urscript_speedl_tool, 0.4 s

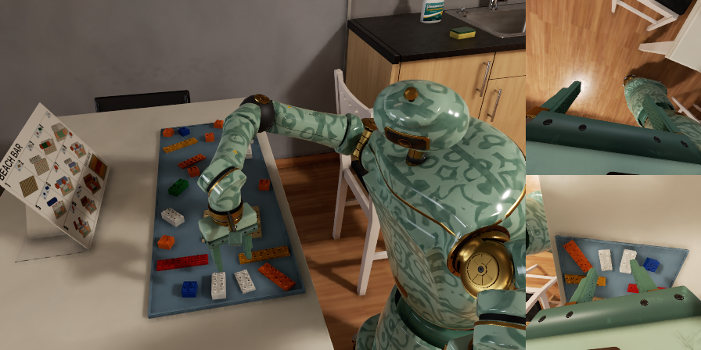R -96 671 667, 2 100 0, -88 2 -48, 58. L 243 598 276, 0 100 0, -26 0 97, 110. Base. Camera 792, -3 56 83, 100 5 0

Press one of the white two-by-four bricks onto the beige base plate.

speedl(in_tool([-0.044, 0.056, 0.110, -0.02, 0.00, 0.86]), a=5) # right
rq_move(121) # right
speedl(in_tool([0.000, 0.000, 0.000, 0.00, 0.00, 0.00]), a=5) # left
rq_move(0) # left
set_base([0.000, 0.000, 0.000])
